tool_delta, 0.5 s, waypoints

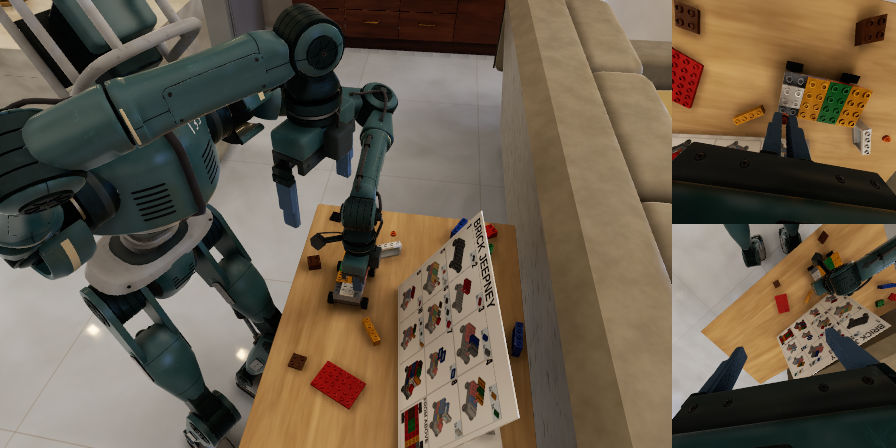R -36 424 493, 0 100 0, 56 0 83, 110. L 24 836 660, 0 100 0, 26 0 96, 8. Base. Camera 929, -2 70 71, 100 3 0

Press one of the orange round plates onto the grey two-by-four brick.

R500500500 L502498512500500495498 B500500500
